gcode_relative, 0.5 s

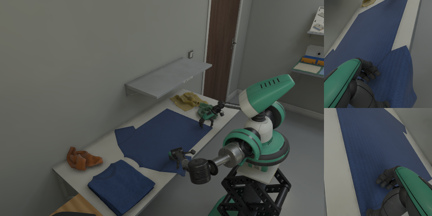R 492 -243 23, -1 -1 -100, 71 70 -1, 60, tips 15 9 124, 21 84 126, 4 84 125, -12 85 122, -27 86 110. L 432 252 30, -1 -1 -100, -71 71 0, 60, tips 15 -9 124, 21 -84 126, 4 -84 125, -12 -85 122, -27 -83 111. Base. Camera -223 1165 1170, 55 -65 -53, -77 -64 -2

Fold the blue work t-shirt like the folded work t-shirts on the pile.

T1 G91 G1 X0.0 Y0.0 Z-4.3 A0.0 B0.0 C0.0 S60.4
T2 G91 G1 X0.0 Y2.6 Z-8.5 A0.0 B0.0 C0.0 S60.2
